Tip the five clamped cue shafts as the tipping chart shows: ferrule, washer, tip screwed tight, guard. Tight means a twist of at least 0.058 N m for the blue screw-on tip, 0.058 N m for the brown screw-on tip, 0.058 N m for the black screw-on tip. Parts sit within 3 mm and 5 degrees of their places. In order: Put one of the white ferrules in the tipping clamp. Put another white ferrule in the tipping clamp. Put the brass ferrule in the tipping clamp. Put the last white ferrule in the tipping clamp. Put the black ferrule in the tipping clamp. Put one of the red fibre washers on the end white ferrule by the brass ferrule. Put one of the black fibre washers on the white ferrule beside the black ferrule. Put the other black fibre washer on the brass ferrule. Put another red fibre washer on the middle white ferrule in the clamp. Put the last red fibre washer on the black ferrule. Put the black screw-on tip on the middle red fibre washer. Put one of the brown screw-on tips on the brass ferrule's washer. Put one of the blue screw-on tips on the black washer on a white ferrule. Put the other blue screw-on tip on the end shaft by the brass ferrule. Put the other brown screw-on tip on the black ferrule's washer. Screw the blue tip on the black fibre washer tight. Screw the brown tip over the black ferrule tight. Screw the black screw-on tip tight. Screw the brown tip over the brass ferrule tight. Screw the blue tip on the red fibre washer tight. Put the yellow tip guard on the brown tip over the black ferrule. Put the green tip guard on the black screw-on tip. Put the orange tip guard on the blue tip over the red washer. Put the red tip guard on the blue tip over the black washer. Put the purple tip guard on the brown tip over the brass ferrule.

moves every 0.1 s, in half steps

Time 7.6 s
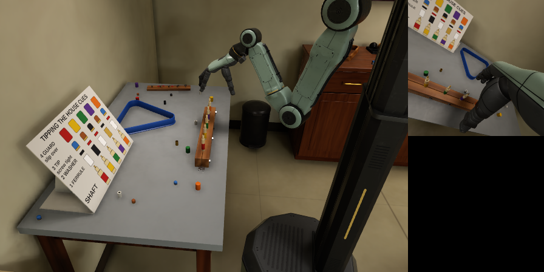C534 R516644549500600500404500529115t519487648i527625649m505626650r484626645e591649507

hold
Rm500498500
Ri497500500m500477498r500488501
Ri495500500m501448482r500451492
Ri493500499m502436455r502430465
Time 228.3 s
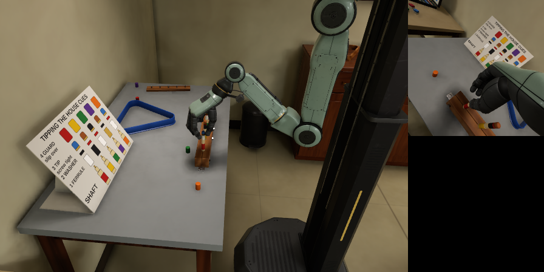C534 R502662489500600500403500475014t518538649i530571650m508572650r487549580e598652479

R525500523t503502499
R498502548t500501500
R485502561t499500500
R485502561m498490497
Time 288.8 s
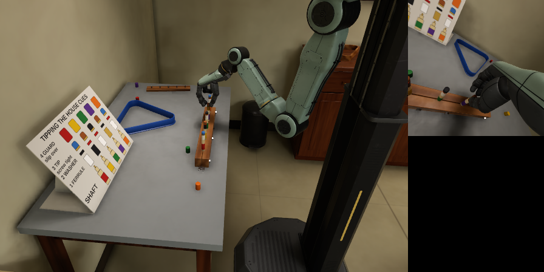C534 R506662553500600500408500540013t520540649i531572650m508572650r487549580e584651491

Rt500499500i500497500m500497500
Ri500495500m500495500
Ri500495500
Ri500495500m500495500
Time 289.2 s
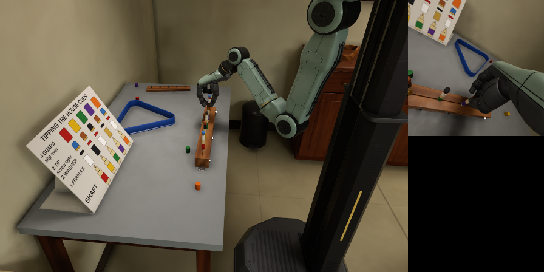C534 R505662553500600500408500540010t520539649i531567650m508568650r487549580e584651491

Ri500495500m499500500
Rm500499500
Rt500507498i499498498m500496498r500500499
Rt501514496i499496497m500493496r500500496
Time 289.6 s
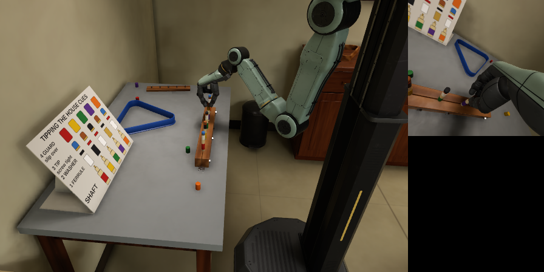C534 R506662553500600500408500540004t520541648i530562649m508568650r487549579e584651491

Rt502520494i498493497m499490495
Rt501512496i499497499m499493496r500500496
R500498500500506500500t500506498i500502501m499495498r500500497
R497500500500518500500t500508497i500501500m500493497r500500497
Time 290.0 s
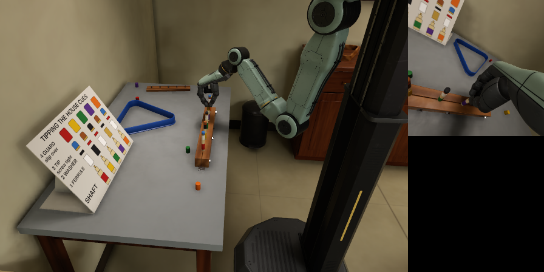C534 R506662553500600500410500543002t520543648i529560648m508568650r487549574e585651491

R496500502500538500500t500511496i500499499m500491496r500500497
R498498503500558500500t500509497i500499500m500493497r500501497
R498498503500570500500t500512497i500499500m499492497r500501497
R499500504503572500500t501514496i500499500m499491496r500501497
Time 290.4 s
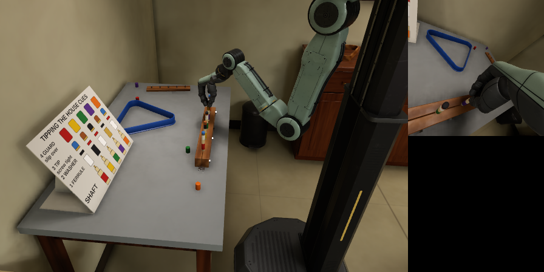C534 R505662553500600500438500578002t519542648i529559648m509568650r487550570e585651488

R501500506503572500500t502517494i500497498m499490495r500501497
R501500506500574500500t503520493i499497498m499489494
R499500504500558500500t503520492i499497498m498488494r500502499
R499498504501526498500t503521492i499496499m498487494
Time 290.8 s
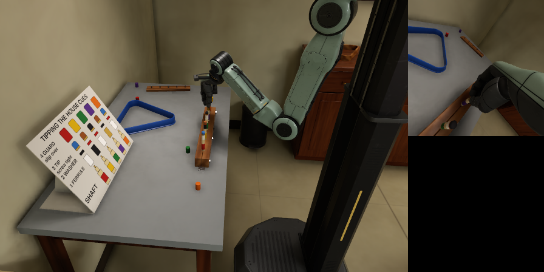C534 R505662553500600500479500598000t519543648i529558646m508567650r487551568e580651488

hold
hold
hold
Rt502511497i500499500m500494498
Rt499500500i500501500m500501500
